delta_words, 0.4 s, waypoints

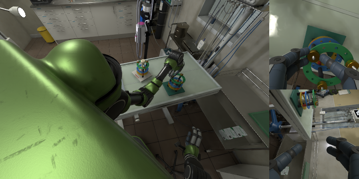R 340 615 104, 46 17 87, 8 -99 15, 49, tips 0 -34 145, 12 33 146, -12 33 146. L 337 643 569, 0 100 0, 90 0 44, 20, tips 0 19 145, 12 -17 147, -12 -17 146. Base. Head 52 57. Camera 812, 0 84 55, 100 0 0

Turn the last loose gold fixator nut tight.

R right 0t500500500i500500500m500500500 L down 1 cw 21 close 17t500497499i500504498m500503500 B500500500
